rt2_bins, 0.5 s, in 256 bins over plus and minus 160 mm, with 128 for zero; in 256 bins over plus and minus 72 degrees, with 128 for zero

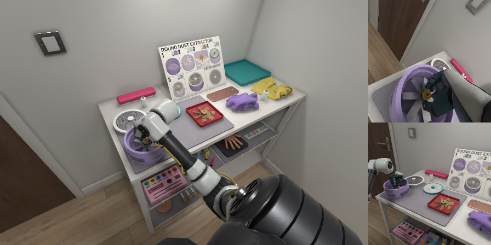R 498 -316 866, -1 -1 -100, 99 12 -1, 28, tips 14 25 124, 24 68 125, 6 68 126, -9 40 61, -22 40 56. Base. Head -47 42. Camera 74 -66 1425, 47 -54 -69, -73 -68 4

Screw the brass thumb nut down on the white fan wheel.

0 130 128 128 128 128 222 202 128 133 128 128 124 128 128 123 128 128 127 131 129 127 130 128 128 128 128 128
